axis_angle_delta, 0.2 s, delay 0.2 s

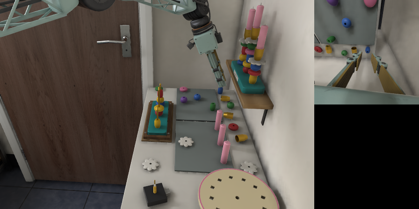R 918 784 75, 41 -7 -91, 13 99 -1, 40. Base. Camera 711 -254 599, -7 84 -54, 100 8 -1

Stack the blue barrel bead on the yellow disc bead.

position: 0.2 0.1 -0.3; rotation: 0.30 -0.94 0.15 1.5
base: 0.0 0.0 0.0
